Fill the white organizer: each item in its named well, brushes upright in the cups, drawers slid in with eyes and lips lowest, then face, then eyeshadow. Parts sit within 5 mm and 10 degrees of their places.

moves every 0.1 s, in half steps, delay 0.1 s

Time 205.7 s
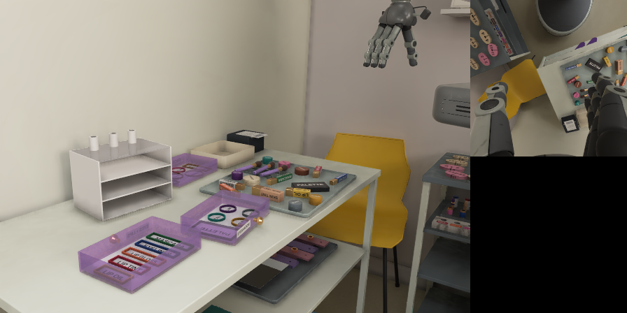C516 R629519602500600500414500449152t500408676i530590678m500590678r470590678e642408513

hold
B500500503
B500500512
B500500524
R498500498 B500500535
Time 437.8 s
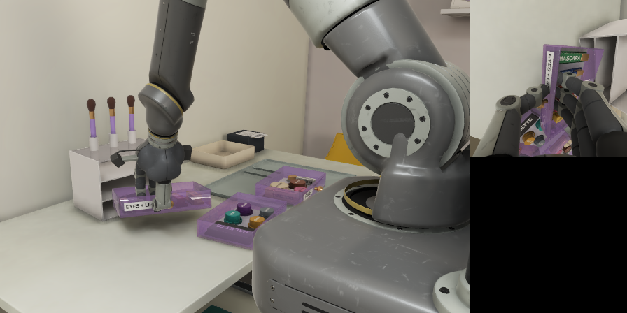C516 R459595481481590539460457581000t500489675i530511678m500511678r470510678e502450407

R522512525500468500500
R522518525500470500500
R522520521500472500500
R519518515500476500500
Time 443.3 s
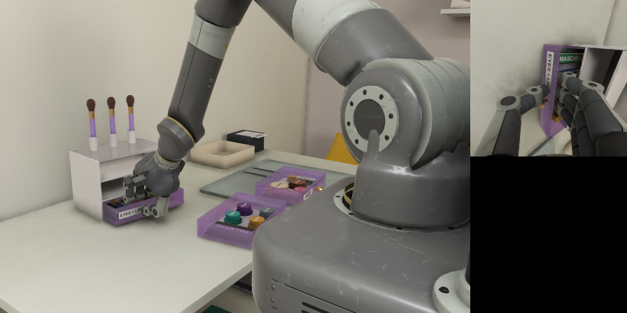C516 R443609509459581542441441555000t500488675i530511678m500511678r470510678e507472434

Rt500499500i500501500m500501500r500501500
R498498500t500498500i500502500m500502500r500502500
R498500500t500497500i500503500m500503500r500503500
R500502502500500500500t500497499m500503499r500503499
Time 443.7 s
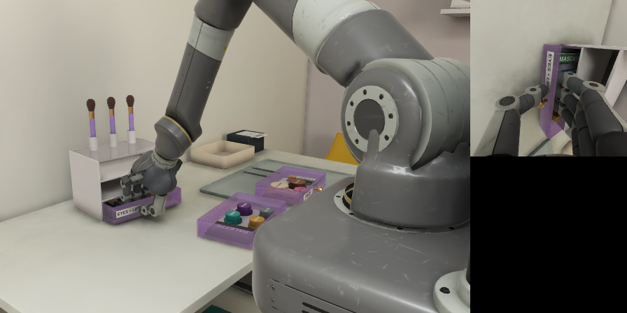C516 R442608510459580543441441554004t500486675i530514678m500513679r470513679e507473435

Rt500497500i500502500
hold
Rm500501500r500502500
hold
Rt500499501
R500498500
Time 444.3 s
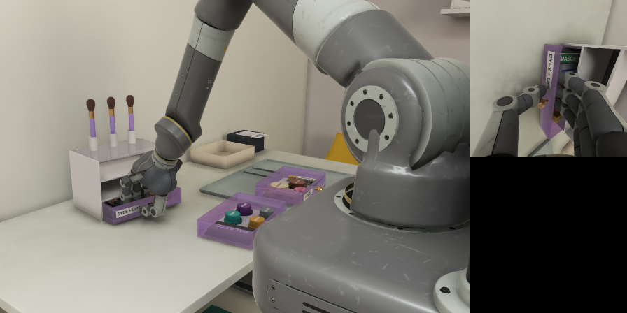C516 R442609510459581542441441555009t500483675i530516679m500516678r470516678e507473435

R500484500t500499501
R502468498
R507464491
R511468484498500498500t500503500i500497500m500497500r500496500
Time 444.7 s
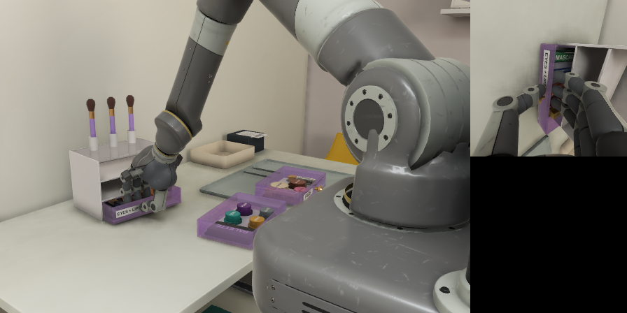C516 R443603509459581543441441555010t500482676i530516679m500516678r470516678e509469433

R520482476496500499500t500507497i500495498m500497499r500496499
R528494471493502497500t500503500i500497500m500497500r500497500
R529500467493502497500t500509496i500495498m500496498r500496498
R527506467493500497500t500499501i500500501m500499500r500499500
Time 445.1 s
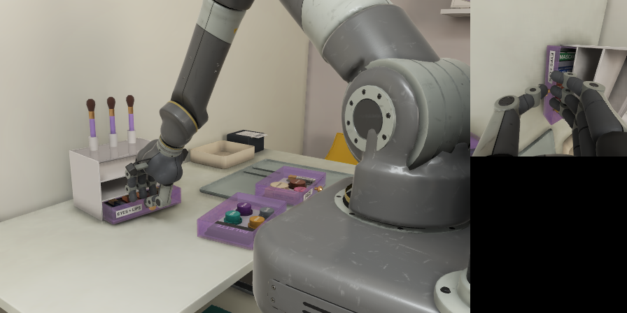C516 R448601503461583540440444557002t500487675i530512678m500512677r470512678e513464431

R520520476
R512534488m500501501r500501501
R503538495
R496530503
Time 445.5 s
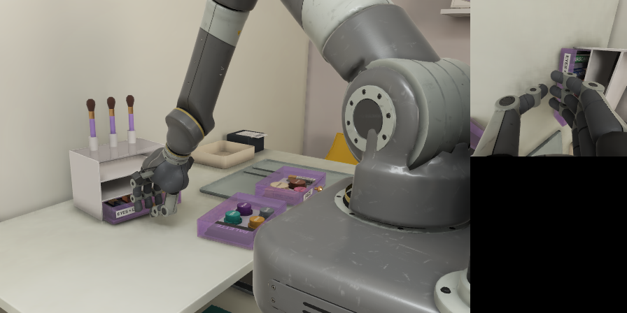C516 R451608499461584538440446558003t500486675i530512679m500513678r470512678e512466432

R488518512
R479506522
R475502522
R475500522
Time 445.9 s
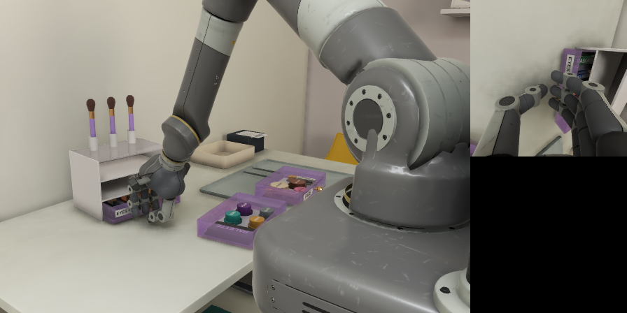C516 R447610504461584538440446558003t500486675i530512679m500513678r470511678e510470434

R477500522
R479500520r500502501
R481500517
R484500515r500503501
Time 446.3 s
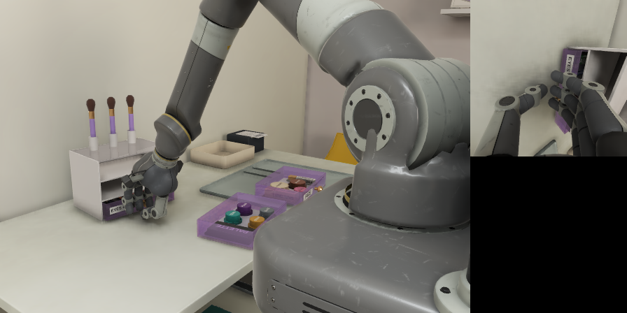C516 R442610508461584538440446558003t500486675i530512679m500513678r470511678e510473437

R488500512
R491500508r500503501
R495500505
hold
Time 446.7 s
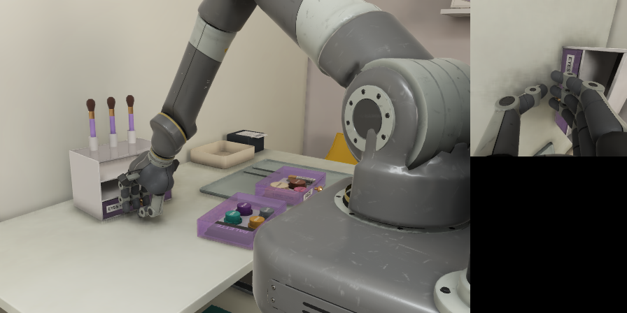C516 R441610509461584538440446558003t500486675i530512679m500513678r470511678e510474437

hold
Rr500504501
hold
hold
Rr500505502
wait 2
R516488485r500505502
R532474472t500495500i500504499m500504500r500510502
R540460485t500494500i500506499m500506500r500506500
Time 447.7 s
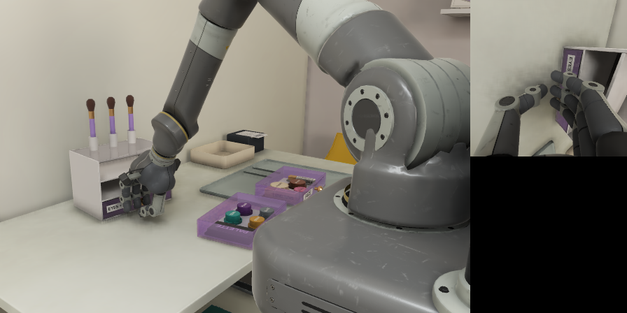C516 R445606505461584539440445558007t500484676i530514678m500514678r470518679e511470435

R544456509500498500500r500502499
R564464530498496498500
R584470541498496498500
R599478544498494500500
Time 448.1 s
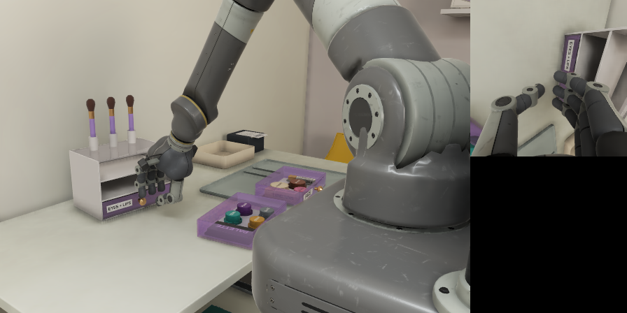C516 R460598512461584537438446557015t500480676i530518678m500518678r470519678e528465438

R603486546498492500500e625512532
R608492551498492500500
R612492552498492498500
R616494553498492498500
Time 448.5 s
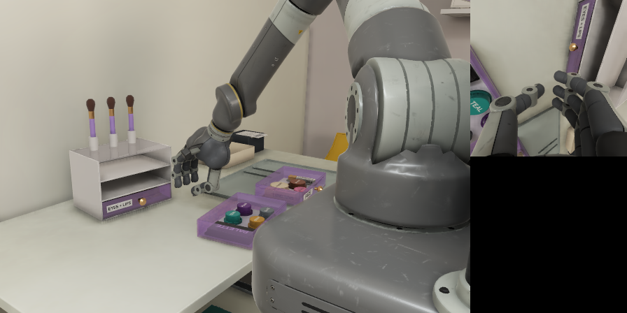C516 R484596522460585534434447554015t500480676i530518678m500518678r470519678e555469443

R614494554498492500500
R614496554498492500500
R616496553500492498500
R616496553500492498500
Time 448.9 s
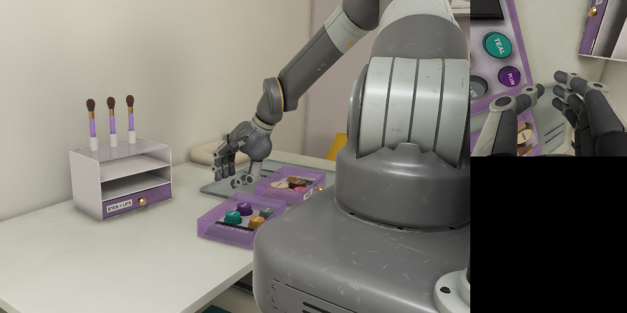C516 R510595534459586531430448550015t500480676i530518678m500519678r470519678e579478444

R614494552500492500500
R616494553498492500500
R616494553498492498500
R614496554500492498500
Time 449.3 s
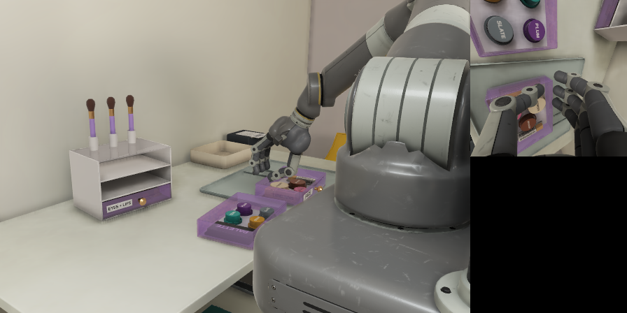C516 R535593545457586527427449546015t500480676i530518678m500519678r470519678e593489443

R614496554500492498500
R612498550500494500500
R606502549500496500500
R588508540500496498500
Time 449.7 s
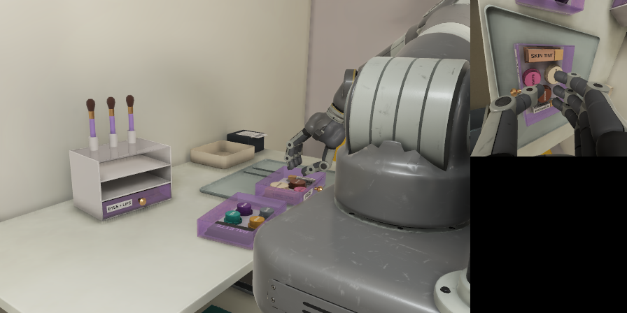C516 R557593555456586525425449543015t500480676i530518678m500519678r470519678e597501445

R562514530
R538514518502498498500
R518508509
R507502505
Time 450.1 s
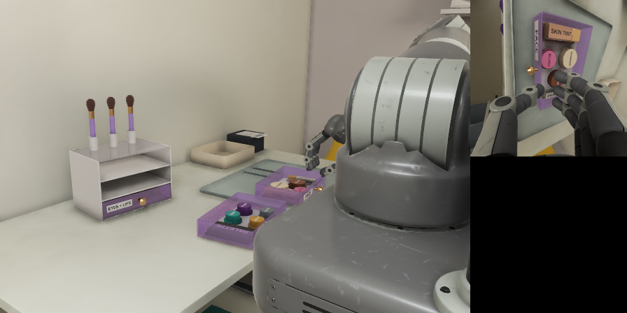C516 R567596559456587524424450542015t500480676i530518678m500519678r470519678e595509447

hold
hold
hold
hold
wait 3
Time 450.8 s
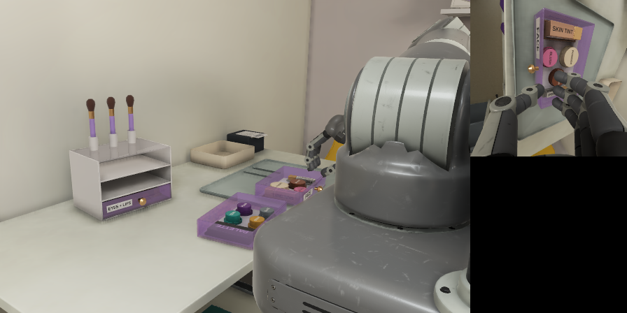C516 R567596559456587524424450542015t500480676i530518678m500519678r470519678e595509447

R502518498
R502536498
R502548498
R500546498
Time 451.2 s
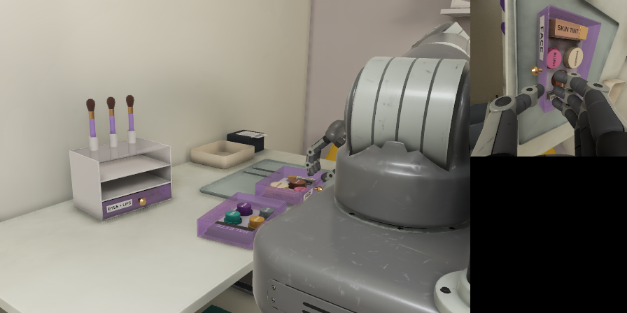C516 R567604559456587524424450542015t500480676i530518678m500519678r470519678e595513448

R500538498
R500526500t500503500i500497500m500496500r500495499e502524502
R500514500t500504500i500496500
Rt500504500m500496500r500495499
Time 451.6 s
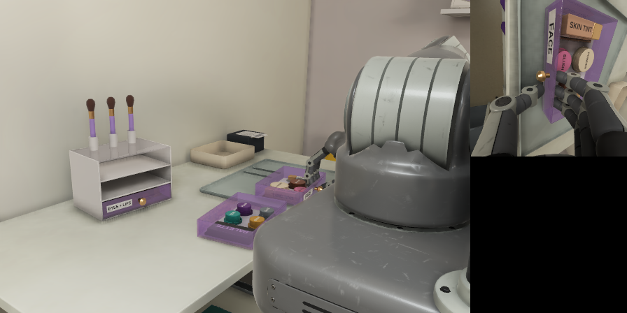C516 R567609559456587524424450542010t500482676i530516678m500516678r470515678e595517448

Rt500504500i500496500m500495500r500499500
Rt500504500i500496500m500495500r500501500
Rt500504500i500496500m500495500
Rt500504500i500501500m500501500
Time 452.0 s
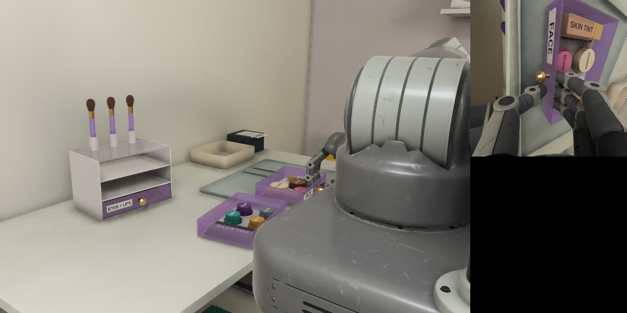C516 R567609559456587524424450542003t500486676i530513678m500513679r470516678e595517448

Rt500499500i500499500m500499499
Rt500510495i500494497m500493497r500494498
Rt500521489i500487495m500486494r500488496
Rt500528484i500483493m500482493r500484494
R500500500500500502500m500483493r500487495
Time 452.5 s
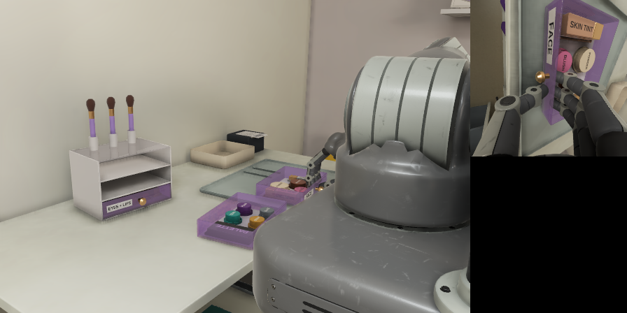C516 R567609559456587524424450542000t500489674i530512677m500511678r470512677e595517448

R500496500503500506500
R502494500506500511500
R502490500509500517500
R502484500509502519500
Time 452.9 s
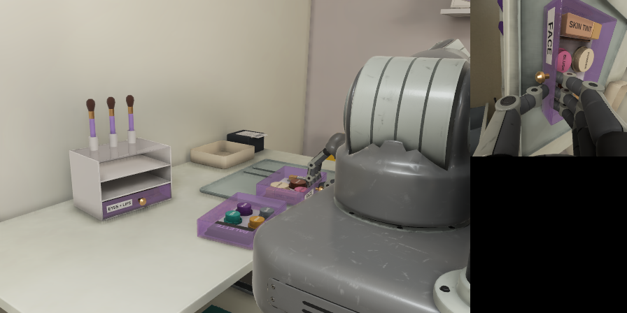C516 R567608559452584526427445541000t500489674i530511677m500511678r470512677e599519447

R499468496
R490452491m500482492r500486494
R470444479500502502500
R449450464500504502500
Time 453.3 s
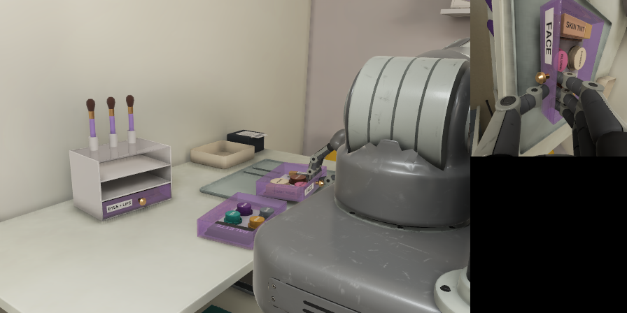C516 R566601558448580530430440540000t500490674i530512678m500512678r470513678e604512443

R433460450498506502500
R421470442498506500500
R415476441498506500500t500525486i500484492r500485493
R415480439498506500500
